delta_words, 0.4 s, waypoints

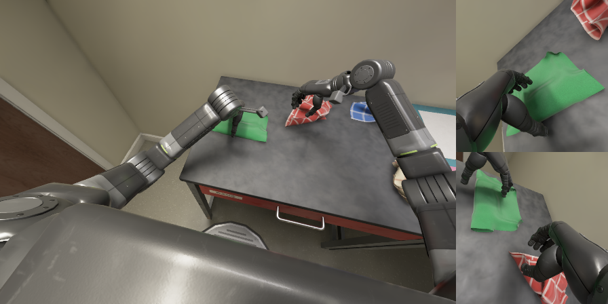R 267 455 454, -2 100 3, -66 -4 75, 38, tips 15 20 124, 21 73 125, 4 73 125, -12 73 122, -28 75 110. L 32 515 442, 0 100 1, -25 1 -97, 94, tips 15 7 124, 21 -102 125, 4 -101 125, -13 -102 122, -27 -97 106. Base. Head 14 58. Camera 1409, 0 86 52, 100 0 0

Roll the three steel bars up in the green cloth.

R right 0 open 1t500500500i500500500m500500500r500500500l500500500 L left 1 down 7 close 1t500500500i500500500m500500500r500500500l499497498 B500500500
